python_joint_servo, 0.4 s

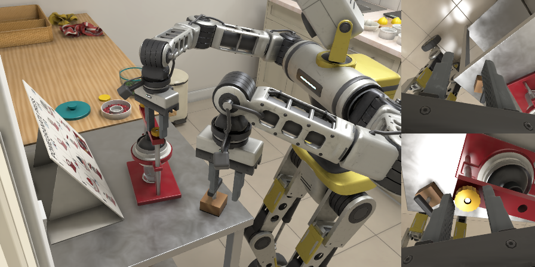R joints 103 10 -90 64 -79 97 -155, 522 -34 242, 0 0 -100, 49 -87 0, 36. L joints 114 51 -94 88 105 -105 -97, 465 281 293, 0 0 -100, 69 -72 0, 36. Torso joints 440. Base. Camera 719 794 803, -30 -77 -56, -94 33 4
right.servo_j([1.799, 0.175, -1.578, 1.111, -1.386, 1.698, -2.704])
right.gripper.move(0.036)
left.servo_j([1.987, 0.882, -1.647, 1.538, 1.830, -1.827, -1.700])
left.gripper.move(0.036)
torso.move(0.440)
base.move(0.000, 0.000, 0.000)

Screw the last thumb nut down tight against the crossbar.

right.servo_j([1.801, 0.171, -1.583, 1.101, -1.381, 1.699, -2.588])
right.gripper.move(0.022)
left.servo_j([1.987, 0.881, -1.647, 1.537, 1.830, -1.827, -1.700])
